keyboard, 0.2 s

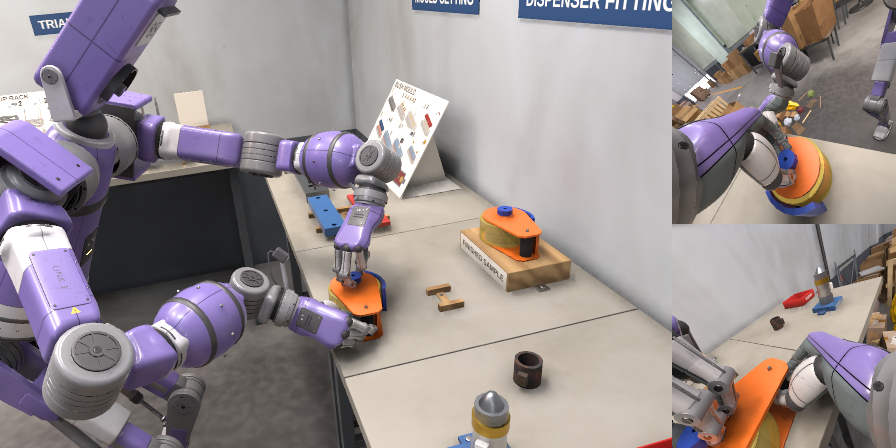R 7 566 784, 67 55 50, 60 0 -80, 8, tips 15 30 124, 15 62 125, 7 45 62, -10 43 56. L -8 514 872, 0 100 0, 48 0 88, 27, tips 14 -25 124, 24 -67 125, 6 -67 126, -10 -42 56. Camera 1390, -3 42 91, 100 8 0

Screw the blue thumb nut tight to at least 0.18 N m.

R> x8 L> d1 q19 z4 thumb 1 2 0 index 0 -3 0 middle 0 -3 0
